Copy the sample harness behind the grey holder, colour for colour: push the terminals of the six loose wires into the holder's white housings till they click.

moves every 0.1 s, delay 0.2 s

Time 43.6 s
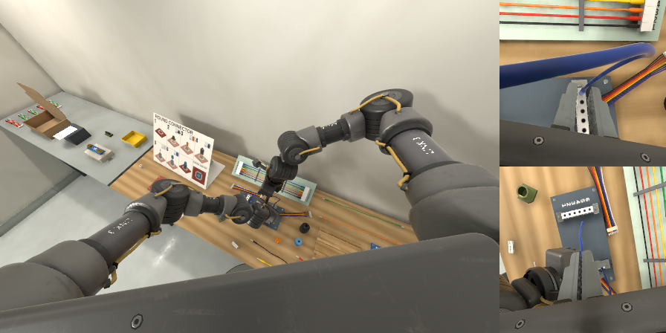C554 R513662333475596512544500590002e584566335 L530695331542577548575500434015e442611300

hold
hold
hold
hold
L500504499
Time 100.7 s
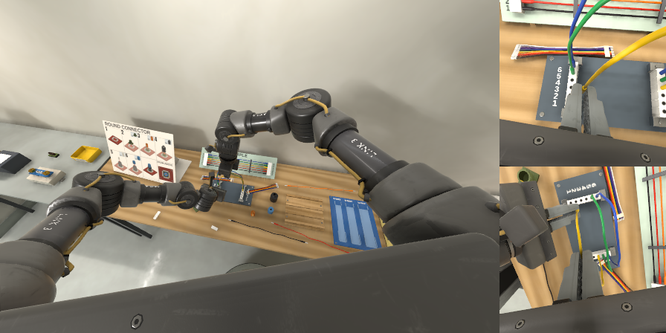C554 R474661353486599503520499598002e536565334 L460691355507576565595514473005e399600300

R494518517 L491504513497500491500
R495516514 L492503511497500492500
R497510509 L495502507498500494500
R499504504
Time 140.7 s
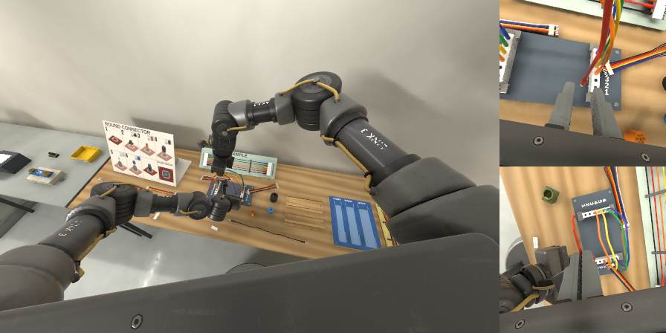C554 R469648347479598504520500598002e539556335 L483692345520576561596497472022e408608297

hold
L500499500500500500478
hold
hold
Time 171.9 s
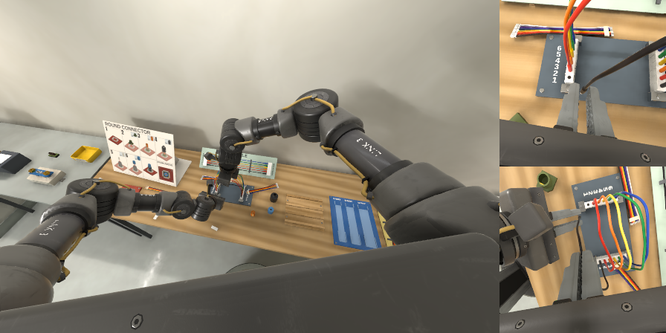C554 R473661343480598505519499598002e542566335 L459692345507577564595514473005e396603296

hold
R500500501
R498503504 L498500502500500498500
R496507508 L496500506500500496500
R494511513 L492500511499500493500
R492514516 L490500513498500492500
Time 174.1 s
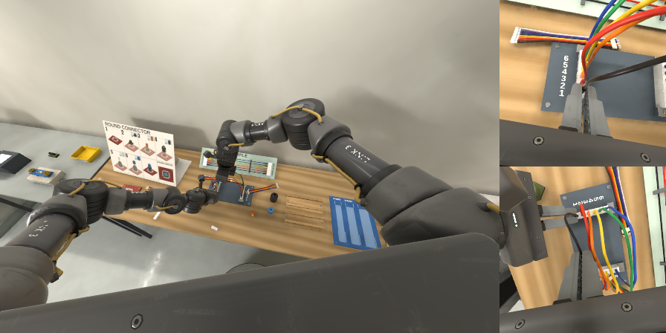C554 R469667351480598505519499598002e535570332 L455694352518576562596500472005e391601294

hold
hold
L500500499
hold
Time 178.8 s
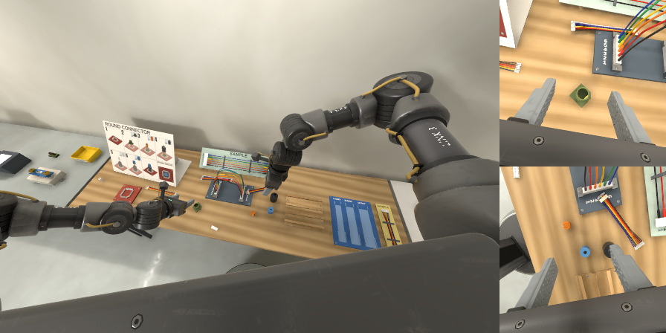C554 R517651334479598505519499598066e586556336 L428674331517576562596501472066e361583277

hold
R500500500
hold
hold
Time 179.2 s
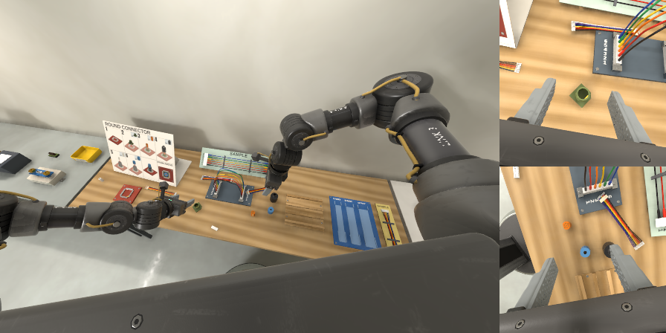C554 R517651334479598505519499598066e586556336 L428674331517576562596501472066e361583277

hold
hold
hold
hold
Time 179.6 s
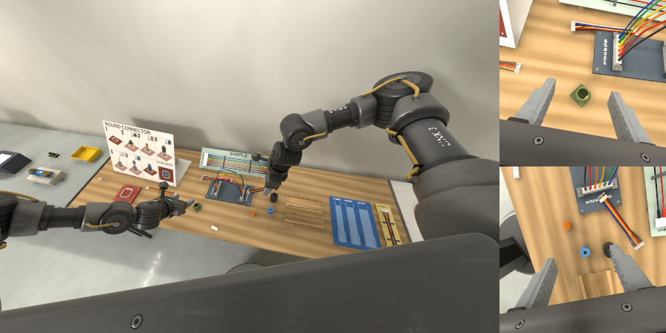C554 R517651334479598505519499598066e586556336 L428674331517576562596501472066e361583277

done
